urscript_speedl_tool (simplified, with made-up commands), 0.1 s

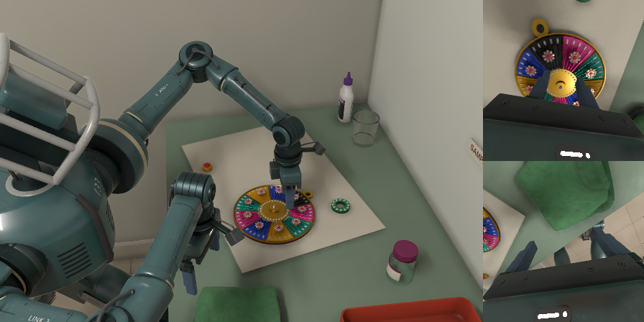R -102 811 684, 0 100 0, -33 0 -94, 110. L 94 901 987, 2 100 0, 11 0 -99, 49. Base. Camera 963, -2 62 79, 100 3 0

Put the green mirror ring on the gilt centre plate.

right: speedl(in_tool([0.000, 0.000, 0.000, 0.00, 0.00, 0.00]), a=5)
right: rq_move(0)
left: speedl(in_tool([0.238, -0.009, -0.002, 0.00, 0.09, 0.01]), a=5)
left: rq_move(100)
set_base([0.000, 0.000, 0.00])
